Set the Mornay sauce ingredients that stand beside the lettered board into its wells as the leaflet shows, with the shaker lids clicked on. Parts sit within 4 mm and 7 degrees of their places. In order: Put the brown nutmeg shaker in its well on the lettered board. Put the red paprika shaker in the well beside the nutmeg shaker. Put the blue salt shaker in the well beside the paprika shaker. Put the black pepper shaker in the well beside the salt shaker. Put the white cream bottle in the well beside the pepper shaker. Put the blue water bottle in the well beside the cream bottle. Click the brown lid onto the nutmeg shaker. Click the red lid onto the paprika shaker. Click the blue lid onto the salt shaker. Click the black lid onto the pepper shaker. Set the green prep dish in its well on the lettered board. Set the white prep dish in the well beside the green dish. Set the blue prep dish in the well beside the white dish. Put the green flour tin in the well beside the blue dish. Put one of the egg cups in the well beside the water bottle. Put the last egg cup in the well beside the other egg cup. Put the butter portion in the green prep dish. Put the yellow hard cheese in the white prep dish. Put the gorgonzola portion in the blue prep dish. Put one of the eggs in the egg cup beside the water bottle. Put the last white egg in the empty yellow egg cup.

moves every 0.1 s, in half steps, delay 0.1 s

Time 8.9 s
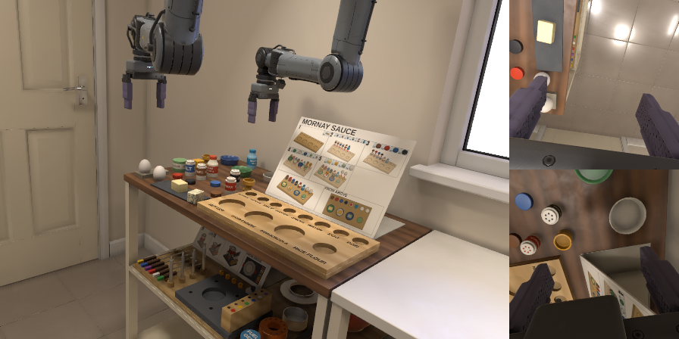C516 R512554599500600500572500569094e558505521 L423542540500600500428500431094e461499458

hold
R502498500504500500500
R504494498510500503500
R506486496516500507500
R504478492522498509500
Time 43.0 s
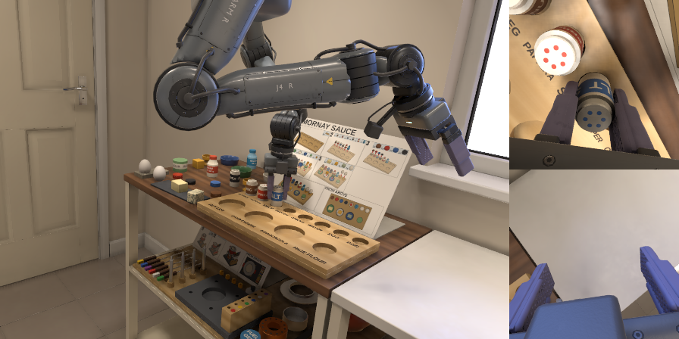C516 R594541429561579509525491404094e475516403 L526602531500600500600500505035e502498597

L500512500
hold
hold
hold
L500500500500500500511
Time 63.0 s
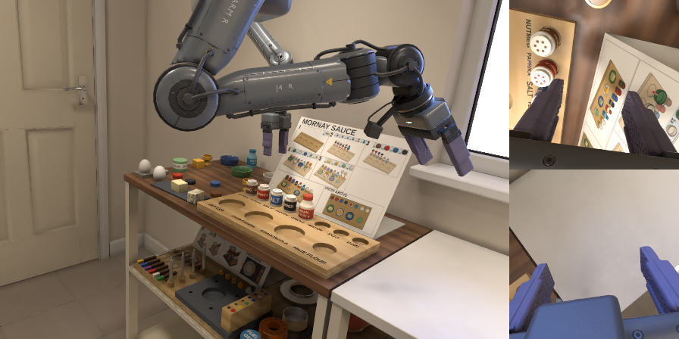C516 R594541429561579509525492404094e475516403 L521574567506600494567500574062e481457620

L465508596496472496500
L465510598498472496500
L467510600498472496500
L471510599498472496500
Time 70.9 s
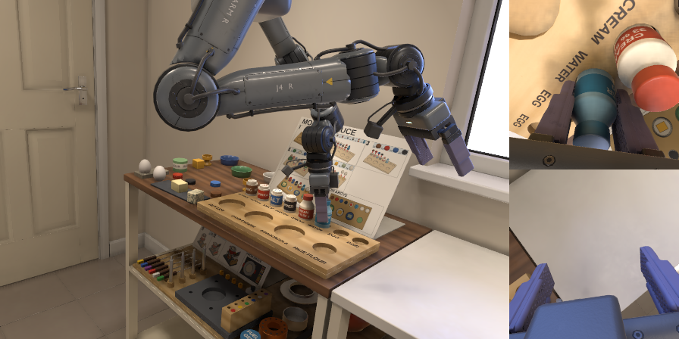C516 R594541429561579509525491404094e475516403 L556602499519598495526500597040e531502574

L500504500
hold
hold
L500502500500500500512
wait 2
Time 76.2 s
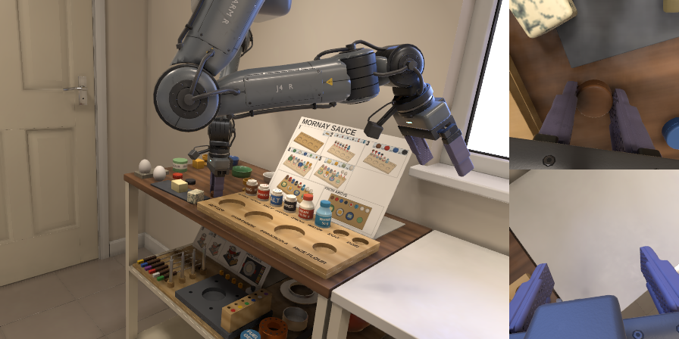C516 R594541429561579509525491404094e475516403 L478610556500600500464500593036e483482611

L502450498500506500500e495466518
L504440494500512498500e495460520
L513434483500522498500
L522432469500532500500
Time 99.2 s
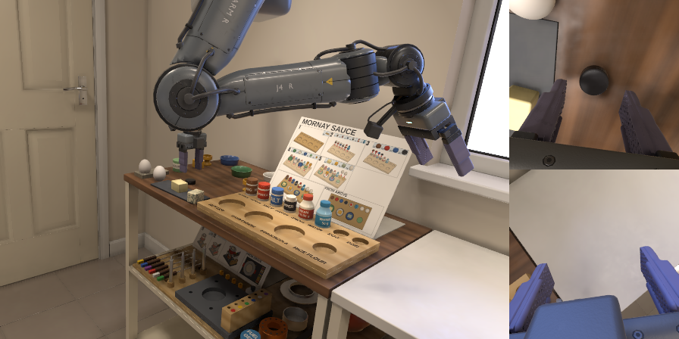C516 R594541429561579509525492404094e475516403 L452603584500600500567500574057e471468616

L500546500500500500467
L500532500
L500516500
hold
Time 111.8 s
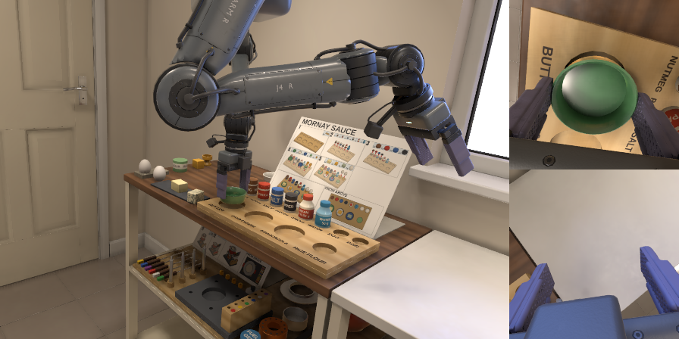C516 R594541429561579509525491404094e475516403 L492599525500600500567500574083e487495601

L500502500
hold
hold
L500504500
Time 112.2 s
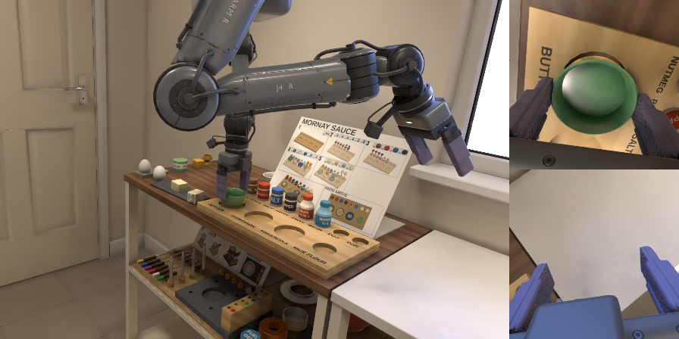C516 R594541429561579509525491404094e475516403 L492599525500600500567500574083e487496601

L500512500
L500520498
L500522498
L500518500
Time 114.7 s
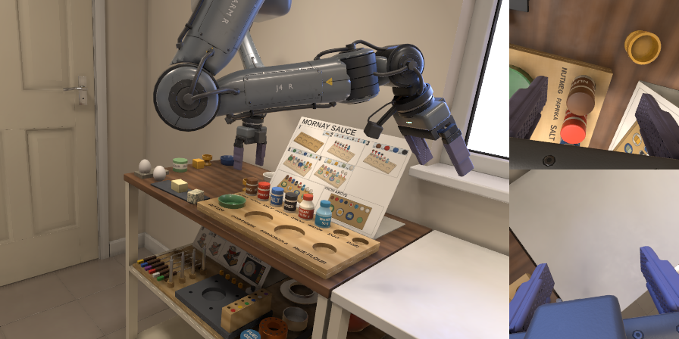C516 R594541429561579509525492404094e475516403 L505586563500600500567501574093e480466618

L539510596
L539512594
L543514594
L543516592
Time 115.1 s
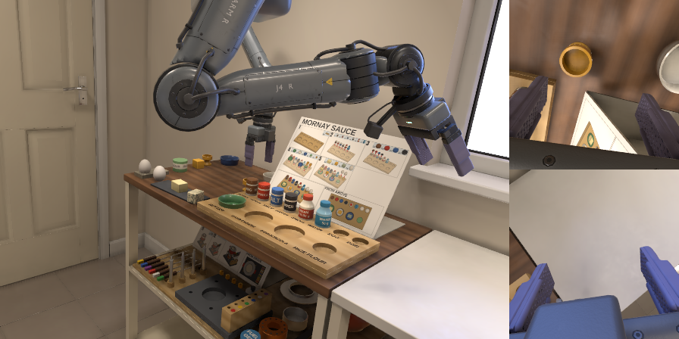C516 R594541429561579509525491404094e475516403 L514589584500600500567501574093e479460619

L545518590
L548520587
L550522581
L539520562
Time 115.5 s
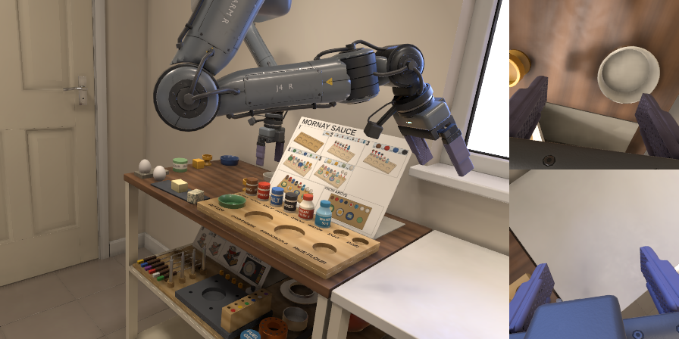C516 R594541429561579509525491404094e475516403 L524593604500600499567501574093e483463619

L524518535
L511512517
L506508506
hold
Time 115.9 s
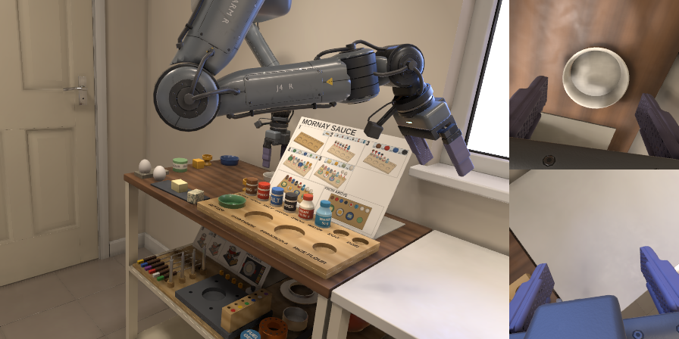C516 R594541429561579509525491404094e475516403 L528596609500600499567501574093e485466618

hold
hold
hold
L500520498e512510497
L500542498e520524491
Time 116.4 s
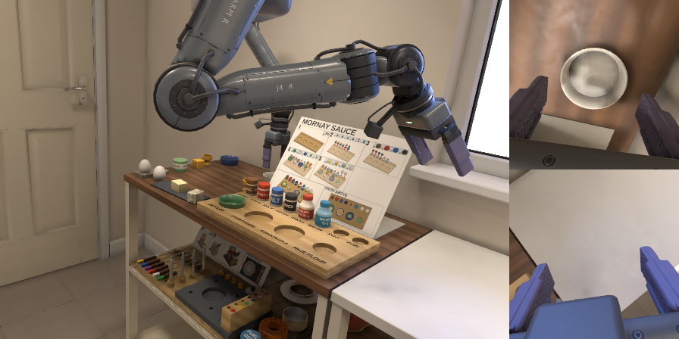C516 R594541429561579509525492404094e475516403 L528598609500600500567500574093e486467618

L500550498
L498548500500500500480
L500532500
L500516500
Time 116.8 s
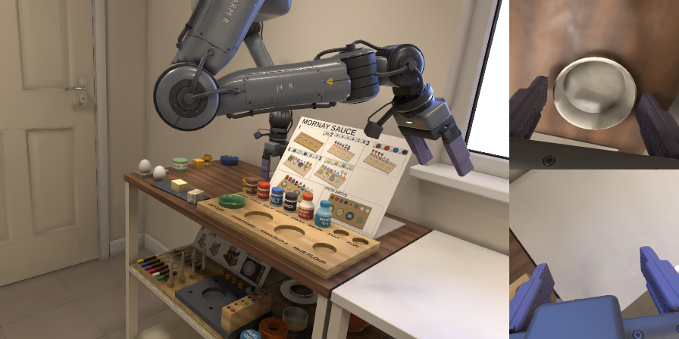C516 R594541429561579509525491404094e475516403 L528608609500600499567501574093e490473615

hold
hold
hold
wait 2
L500486500
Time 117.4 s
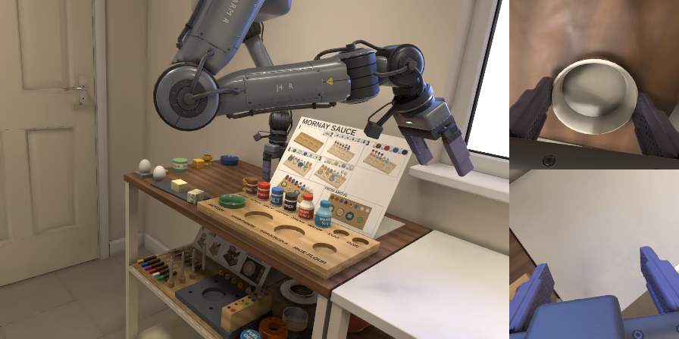C516 R594541429561579509525491404094e475516403 L528608609500600500567500574083e490474615

L498468498
L496458496
L489454485
L476446465
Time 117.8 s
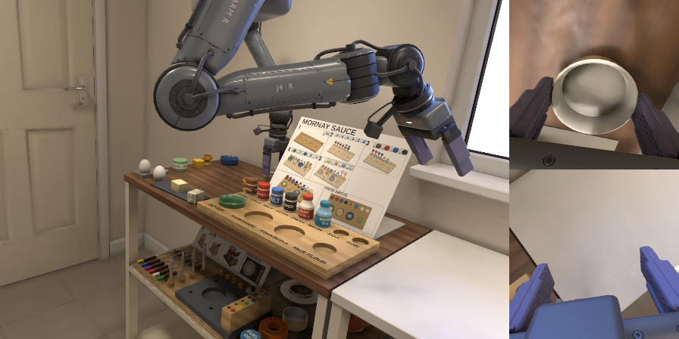C516 R594541429561579509525491404094e475516403 L527600607500600500567500574083e486467617

L463440444
L456444430
L456454420
L458464412
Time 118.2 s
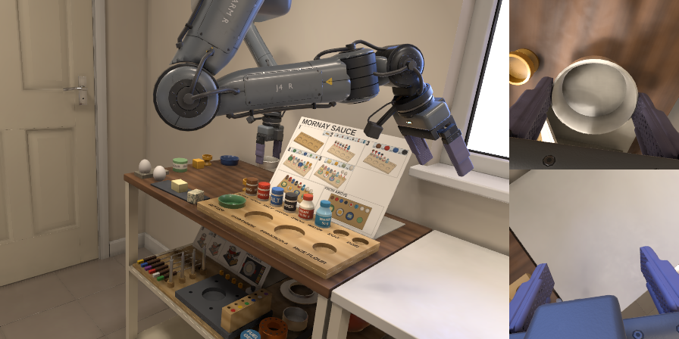C516 R594541429561579509525492404094e475516403 L518587592500600500567500574083e479458620

L463472408
L467478404
L471482400
L477488399
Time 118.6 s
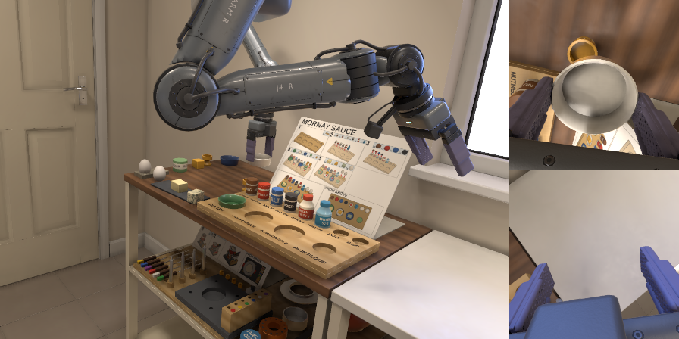C516 R594541429561579509525491404094e475516403 L510582571500600500567500574083e479460619

L481492397e527550487
L487496397e535562482
L491500397e539574472
L495506396e544586460
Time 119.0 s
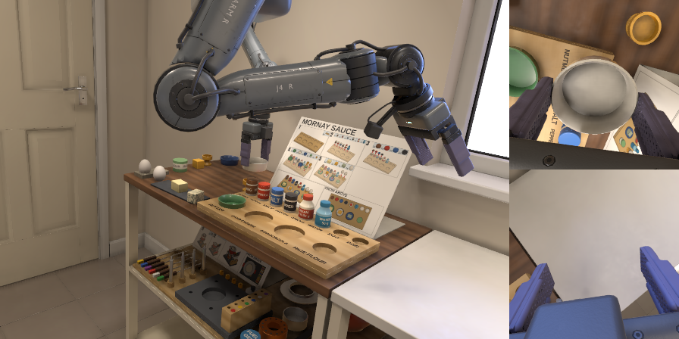C516 R594541429561579509525491404094e475516403 L507581548500600500567500574083e486474615

L501510396e549592448
L507516396e551596435
L511520398e550596422
L513526401e545592412
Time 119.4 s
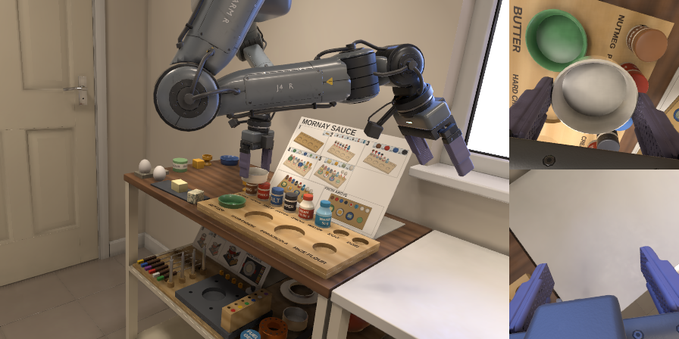C516 R594541429561579509525491404094e475516403 L508584525500600500567500574083e497495601

L517534405e537580410
L518542419e530560419
L515546435e523540437
L510540460e516520465
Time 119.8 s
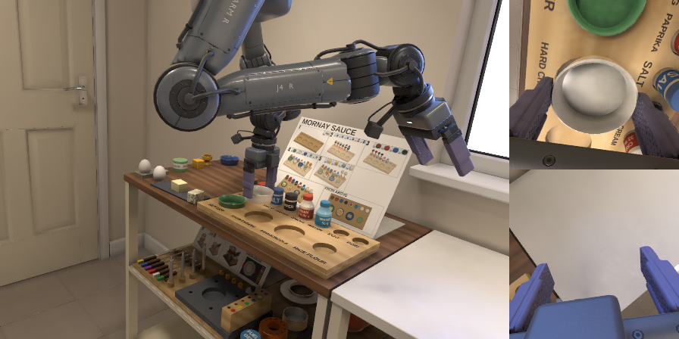C516 R594541429561579509525491404094e475516403 L512594507500600500567500574083e503509583

L503528482e511506485
L502520496
L500514500
L500506500
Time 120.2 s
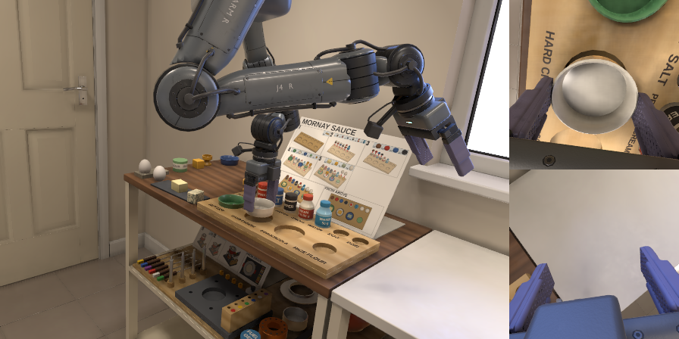C516 R594541429561579509525491404094e475516403 L512599504500600500567500574083e505510581

hold
hold
L500506502
L500514502
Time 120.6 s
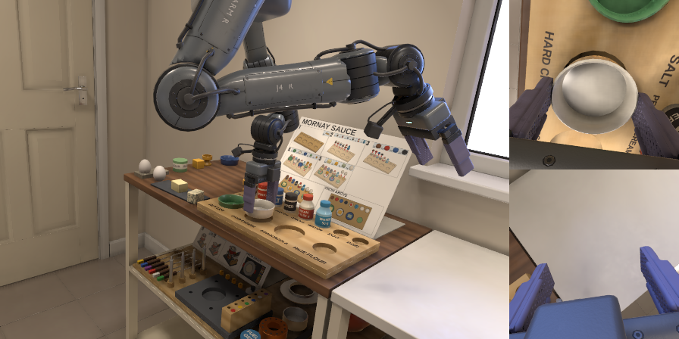C516 R594541429561579509525491404094e475516403 L512600505500600500567500574083e505509581

L502520500
L502522498
L500520500
L500512500
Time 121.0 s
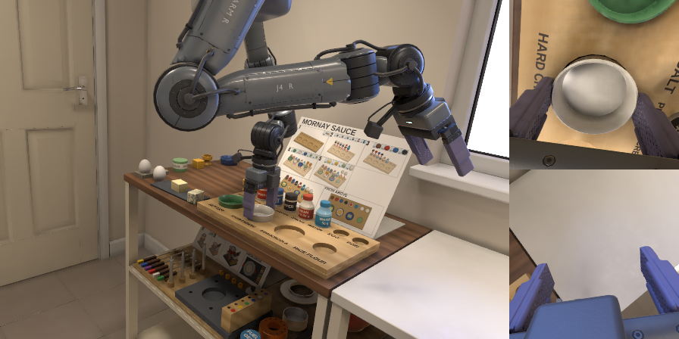C516 R594541429561579509525491404094e475516403 L512604505500600500567500574083e507510581

hold
hold
L500500500
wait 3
L500500500500500500510
hold
hold
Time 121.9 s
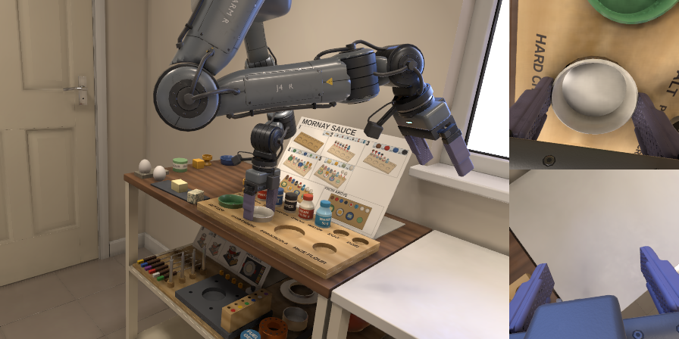C516 R594541429561579509525491404094e475516403 L512605505500600500567500574083e507510581

hold
hold
L500488500
L500472500
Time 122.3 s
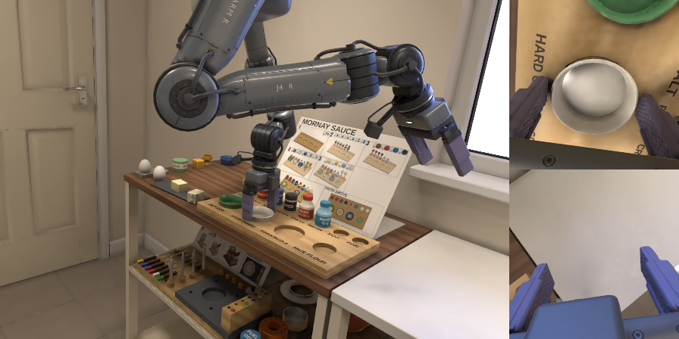C516 R594541429561579509525491404094e475516403 L512604505500600500567500574093e506510581

L498462506
L495456514
L488452535502504500500
L481452557502510500500
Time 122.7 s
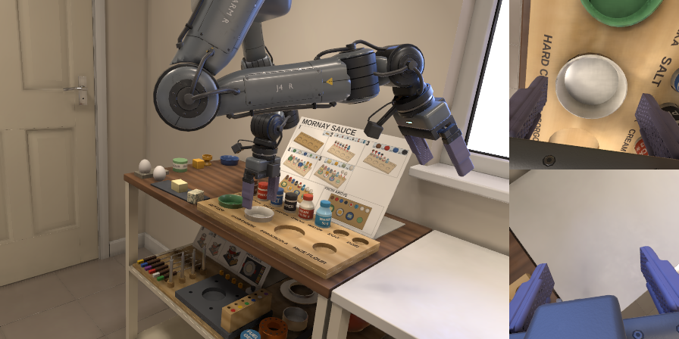C516 R594541429561579509525491404094e475516403 L511594508500600500568500573093e502508585

L476462579500514500500e484440575
L471472595500516500500e479418591
L469480605500516500500e465406592
L467486604500514500500e454400584
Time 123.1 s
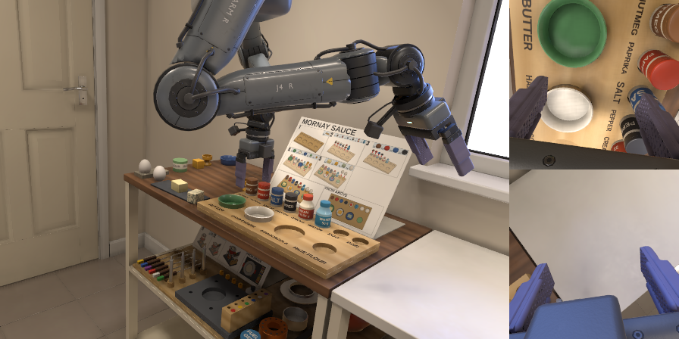C516 R594541429561579509525492404094e475516403 L505587528500600500576500565093e497491604

L467490604500514500500
L469494605500516500500
L471496605500516500500
L471498607498516500500
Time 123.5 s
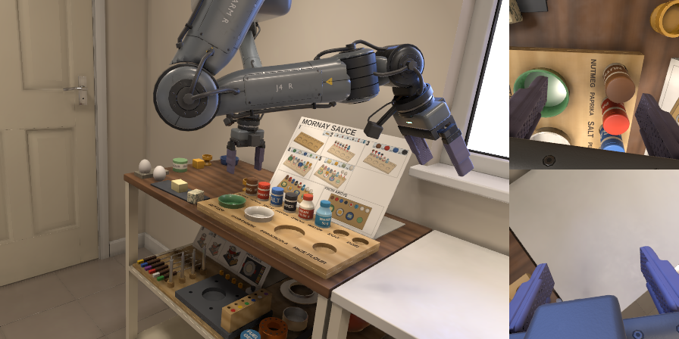C516 R594541429561579509525492404094e475516403 L498585552500600500583500556093e484470616

L471500607498516500500
L471502607500516498500
L473504605500516498500
L475504607500516500500
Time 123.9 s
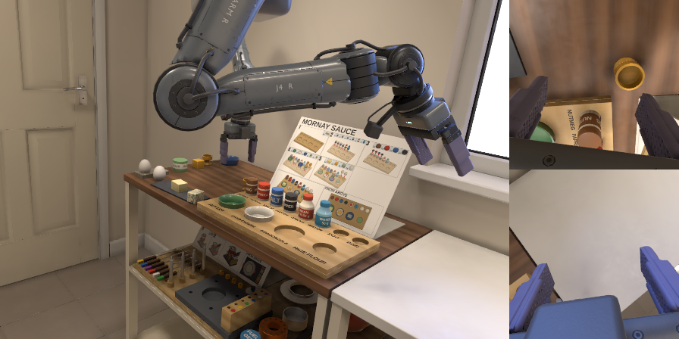C516 R594541429561579509525492404094e475516403 L491586575500600500589500545093e474454620

L477504607500516500500
L477506607502514500500
L477508607502514500500
L477508607500516500500
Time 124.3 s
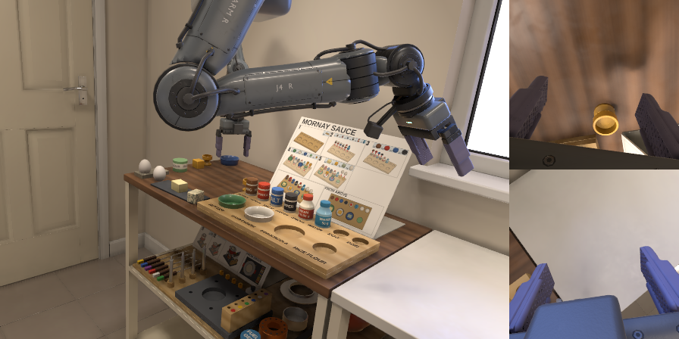C516 R594541429561579509525491404094e475516403 L486587599500600500594500534093e469446620

L480508607500516500500
L482508607500514500500
L484510607500514500500
L486510607500516500500
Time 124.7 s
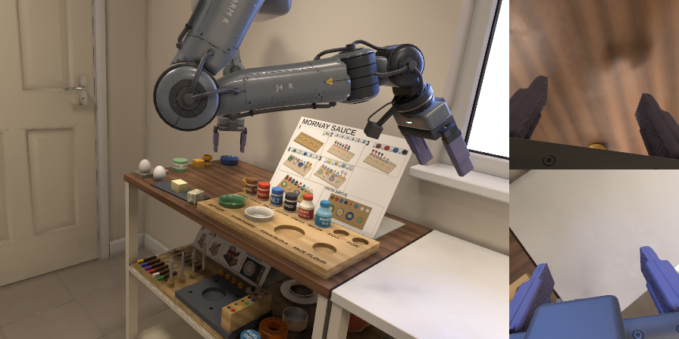C516 R594541429561579509525491404094e475516403 L482589624500600500597500523093e469445620

L490512608500516500500
L492514608502514500500
L498516608502514500500
L505518604500516500500
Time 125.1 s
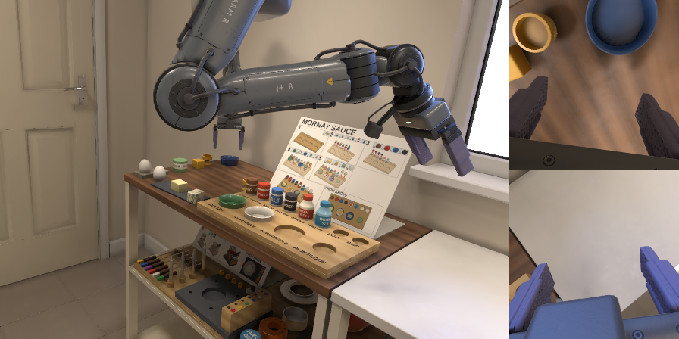C516 R594541429561579509525491404094e475516403 L481592648500600500599500511093e472452620

L508518581500512500500
L509516551502506500500e528538495
L507512526
L505508512
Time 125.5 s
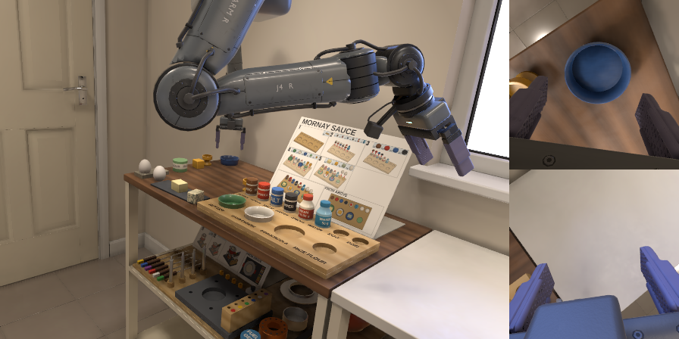C516 R594541429561579509525491404094e475516403 L483596660500600499600500505093e478461619

hold
L500502500
hold
hold
L500520498
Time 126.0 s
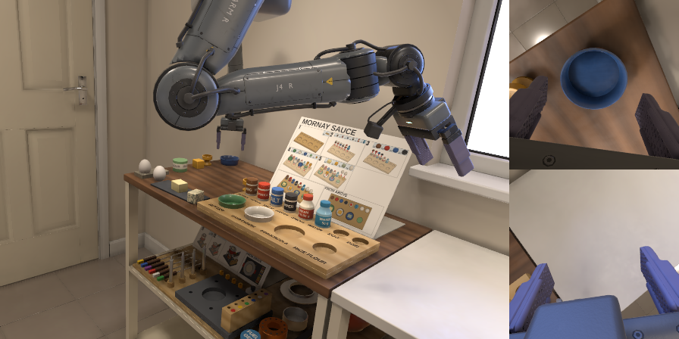C516 R594541429561579509525491404094e475516403 L483596661500600500600500505093e478462619

L500542498
L500552498
L500548500500500500480
L500532500
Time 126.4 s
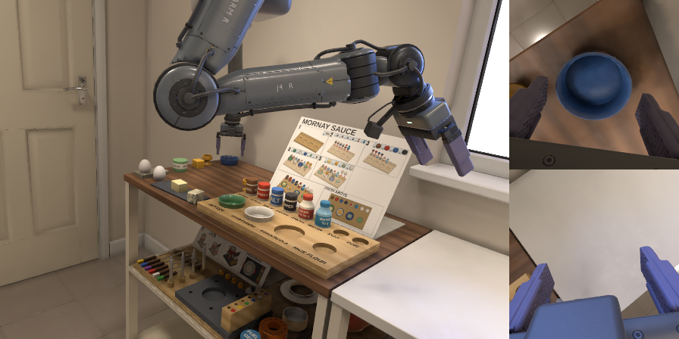C516 R594541429561579509525491404094e475516403 L483605661500600500600500505093e482473615

L500516500
hold
hold
hold
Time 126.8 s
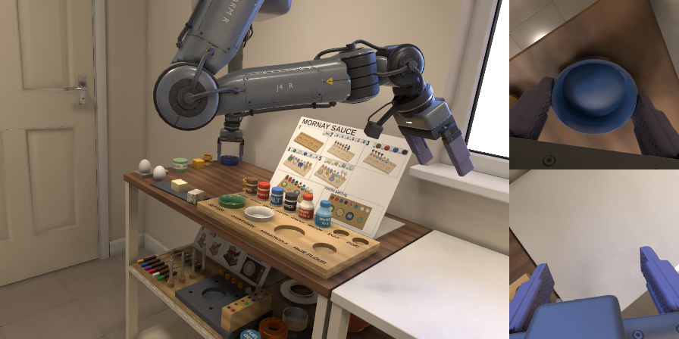C516 R594541429561579509525491404094e475516403 L483608661500600500600500505081e482476614

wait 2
L500488498
L500474498
L500472498
L503476486
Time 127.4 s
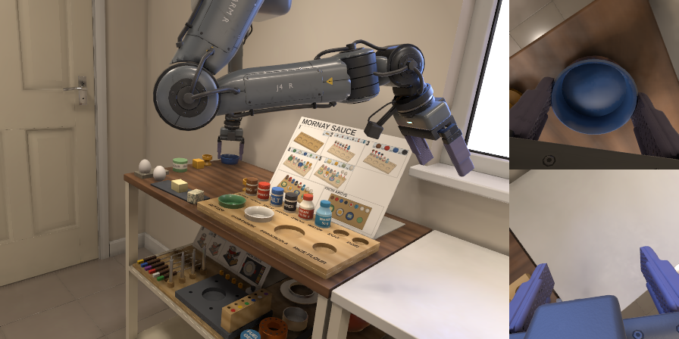C516 R594541429561579509525491404094e475516403 L483605660500600500600500505081e481470616

L512474455
L522468429
L527466411
L527470403
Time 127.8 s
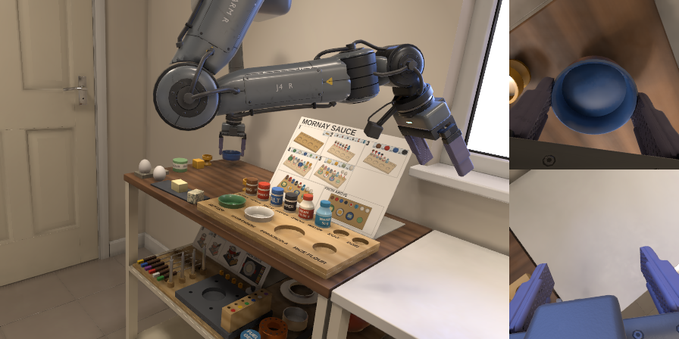C516 R594541429561579509525491404094e475516403 L486598649500600500600500505081e476457620

L527474401
L529476399
L529478401
L529480399
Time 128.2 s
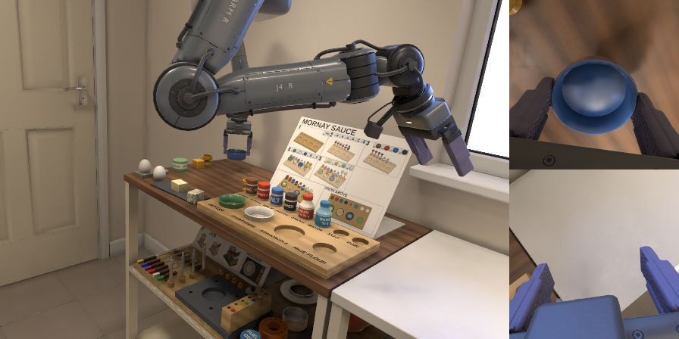C516 R594541429561579509525491404094e475516403 L492593627500600500600500505081e472450620

L527480399
L529480399
L527482399
L529482399
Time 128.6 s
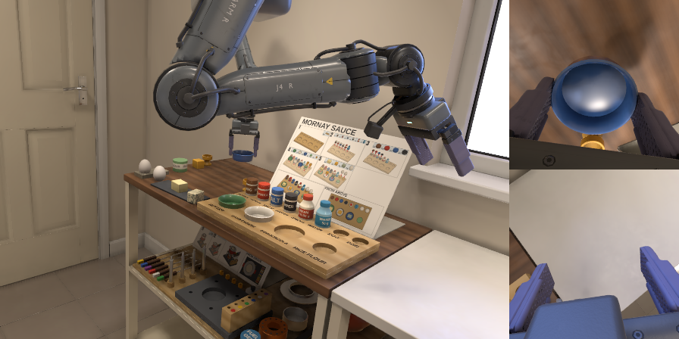C516 R594541429561579509525491404094e475516403 L498588604500600500600500505081e473449620

L527484399
L527484399
L529484399
L529486399e542542496
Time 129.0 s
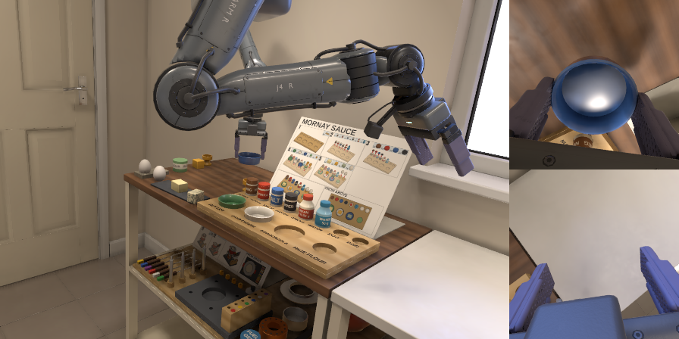C516 R594541429561579509525491404094e475516403 L505584582500600500600500505081e477455620

L529486399
L529486399
L525488397
L527490397
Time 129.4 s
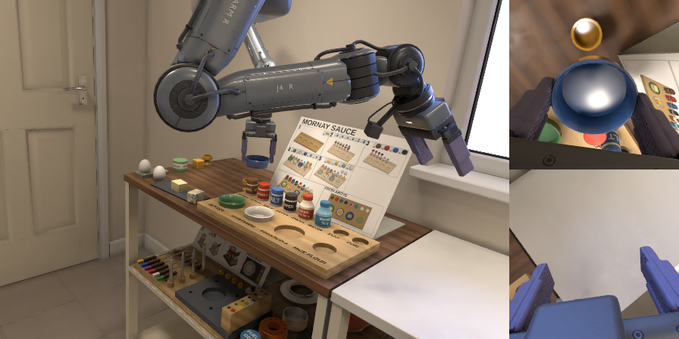C516 R594541429561579509525491404094e475516403 L511581559500600500600500505081e489468617

L529490397
L529492397
L529494397e598578431
L529496397
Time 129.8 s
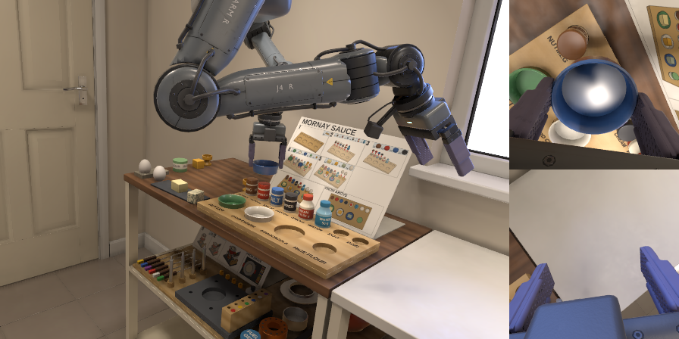C516 R594541429561579509525491404094e475516403 L517579536501600500600500505081e508485606

L529498399
L527500397e605546395
L527504397e622518388
L531510399e616500384
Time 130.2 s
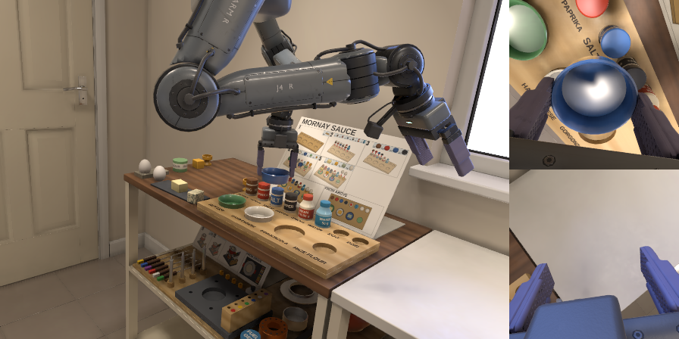C516 R594541429561579509525491404094e475516403 L523579513501600500600499505081e531495583

L527518401500500502500e600492383
L525528403e580488386
L522542417e541502406
L519552435
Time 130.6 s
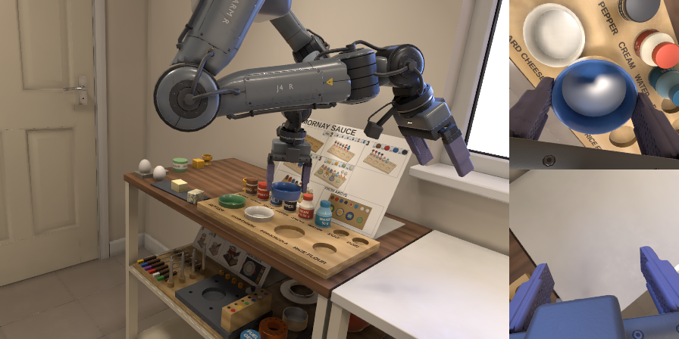C516 R594541429561579509525491404094e475516403 L530585492500600500600500505081e547494558

L510556460e482530465
L505552482
L500540494
L500528500
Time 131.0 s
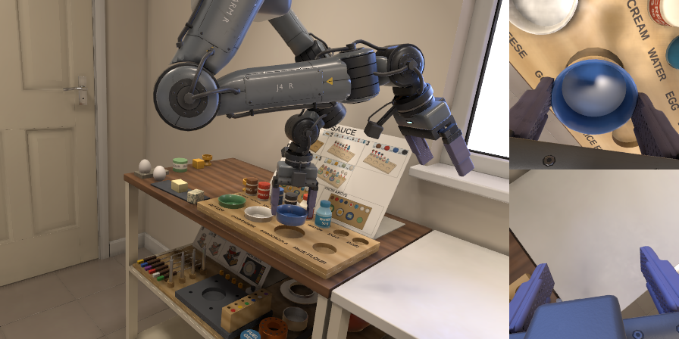C516 R594541429561579509525491404094e475516403 L532597484500600500600500505081e544499553

L500514500
hold
hold
L500504502
